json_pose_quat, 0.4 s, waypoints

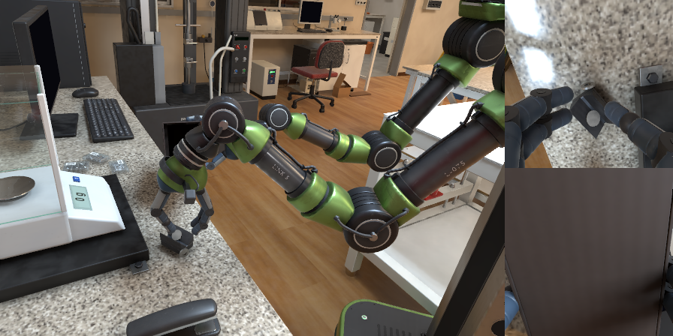R 750 109 964, 90 44 -1, 17 -34 93, 105, tips 0 -61 146, 12 61 147, -12 61 147. L 647 378 915, 0 0 -100, 87 49 0, 29, tips 0 23 145, 12 -23 146, -12 -23 146. Camera 392 898 1355, 21 -86 -47, -96 -27 8
{"right": {"position": [0.750, 0.109, 0.964], "rotation": [0.252, 0.485, 0.518, 0.658], "gripper": 0.105, "thumb": [0.000, -0.061, 0.146], "index": [0.012, 0.061, 0.147], "middle": [-0.012, 0.061, 0.147]}, "left": {"position": [0.647, 0.378, 0.915], "rotation": [0.002, 0.503, 0.864, 0.001], "gripper": 0.029, "thumb": [0.000, 0.023, 0.145], "index": [0.012, -0.023, 0.146], "middle": [-0.012, -0.023, 0.146]}}

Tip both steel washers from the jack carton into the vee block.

{"right": {"position": [0.750, 0.112, 0.952], "rotation": [0.294, 0.391, 0.597, 0.636], "gripper": 0.090, "thumb": [0.000, -0.055, 0.147], "index": [0.012, 0.055, 0.148], "middle": [-0.012, 0.055, 0.148]}, "left": {"thumb": [0.000, 0.024, 0.145], "index": [0.012, -0.022, 0.146], "middle": [-0.012, -0.022, 0.146]}}
